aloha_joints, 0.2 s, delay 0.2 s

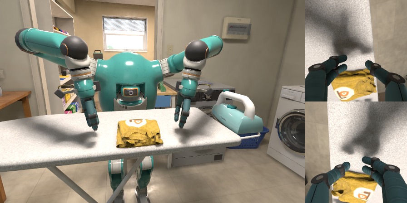R joints 137 66 -102 89 -61 75 34, 569 -164 939, 2 15 -99, -98 -21 -5, 26, tips 0 -22 146, 12 21 147, -12 21 147. L joints 137 58 -103 79 -58 75 27, 597 128 940, 1 -17 -99, 96 -27 6, 40, tips 0 29 146, 12 -28 147, -12 -28 147. Torso joints 368. Camera 1115 -94 1165, -94 22 -28, 22 98 2
[2.395, 1.005, -1.805, 1.372, -1.005, 1.311, 0.475, 0.31, 0.000, 0.029, 0.146, 0.012, -0.028, 0.147, -0.012, -0.028, 0.147, 2.386, 1.154, -1.773, 1.552, -1.072, 1.314, 0.586, 0.20, 0.000, -0.022, 0.146, 0.012, 0.021, 0.147, -0.012, 0.021, 0.147, 0.368]

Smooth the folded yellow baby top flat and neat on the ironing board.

[2.402, 1.094, -1.770, 1.402, -0.968, 1.324, 0.434, 0.31, 0.000, 0.029, 0.146, 0.012, -0.028, 0.147, -0.012, -0.028, 0.147, 2.392, 1.250, -1.738, 1.581, -1.038, 1.319, 0.537, 0.21, 0.000, -0.022, 0.146, 0.012, 0.021, 0.147, -0.012, 0.022, 0.147, 0.368]
